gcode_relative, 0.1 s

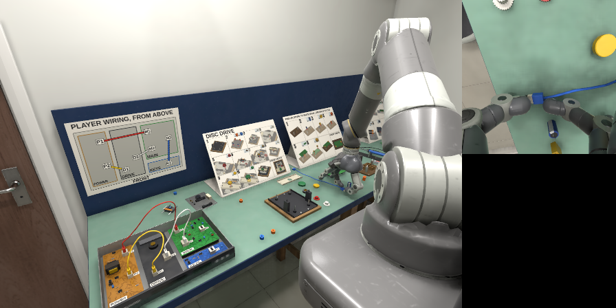R 470 -440 839, 3 -1 -100, 98 -20 3, 15, tips 0 -23 158, 30 115 165, 0 15 159, -30 110 167. Base. Camera -64 403 1380, 82 -44 -37, -49 -87 -5

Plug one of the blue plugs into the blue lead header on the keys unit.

G91 G1 X-0.3 Y0.0 Z3.0 A0.0 B0.0 C0.0 S0.4
